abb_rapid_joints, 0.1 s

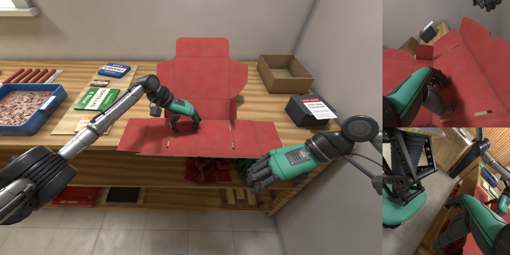R joints 12 67 -19 123 97 -77 -64, 319 -208 906, 0 -1 -100, -16 99 -1, 96, tips 15 -12 123, 22 106 124, 4 106 125, -12 107 122, -28 104 102. L joints 53 20 -45 70 73 -73 -50, 552 48 867, -2 -1 -100, -21 98 -1, 53, tips 15 -13 124, 21 -80 125, 4 -81 125, -12 -82 122, -27 -84 109. Torso joints 290. Base. Head 3 43. Camera 114 3 1345, 68 3 -73, 5 -100 0
T_ROB_R: MoveAbsJ [12.0,66.6,-19.0,123.0,97.5,-77.2,-64.3], vmax, fine, tool0;
T_ROB_R: g_MoveTo 96.0;
T_ROB_R: Set_thumb [14.9,-11.9,123.1];
T_ROB_R: Set_index [21.6,106.3,123.7];
T_ROB_R: Set_middle [3.6,106.2,125.1];
T_ROB_R: Set_ring [-12.0,106.7,122.1];
T_ROB_R: Set_little [-28.1,104.2,102.3];
T_ROB_L: MoveAbsJ [52.9,20.5,-45.1,69.6,73.4,-72.9,-50.0], vmax, fine, tool0;
T_ROB_L: g_MoveTo 52.8;
T_ROB_L: Set_thumb [15.4,-12.7,124.1];
T_ROB_L: Set_index [21.3,-80.4,125.5];
T_ROB_L: Set_middle [4.0,-80.5,125.1];
T_ROB_L: Set_ring [-12.1,-81.8,121.7];
T_ROB_L: Set_little [-27.3,-83.8,109.3];
Set_torso [290.2];
Set_base [0.0,0.0,0.0];
Set_head [2.6,42.7];

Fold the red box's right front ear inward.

T_ROB_R: MoveAbsJ [12.3,66.6,-18.8,122.1,98.0,-77.8,-65.2], vmax, fine, tool0;
T_ROB_R: g_MoveTo 94.6;
T_ROB_R: Set_thumb [14.9,-6.9,124.1];
T_ROB_R: Set_index [20.6,95.3,125.7];
T_ROB_R: Set_middle [3.6,100.2,125.1];
T_ROB_R: Set_ring [-13.0,101.2,121.1];
T_ROB_R: Set_little [-28.1,100.2,104.3];
T_ROB_L: MoveAbsJ [52.6,20.1,-45.5,68.0,73.3,-72.7,-50.9], vmax, fine, tool0;
T_ROB_L: g_MoveTo 56.9;
T_ROB_L: Set_thumb [14.4,-10.7,125.1];
T_ROB_L: Set_index [21.1,-80.7,125.6];
T_ROB_L: Set_middle [4.1,-84.2,126.3];
T_ROB_L: Set_ring [-12.1,-81.2,121.7];
T_ROB_L: Set_little [-27.6,-83.6,109.3];
Set_base [0.1,0.0,0.0];
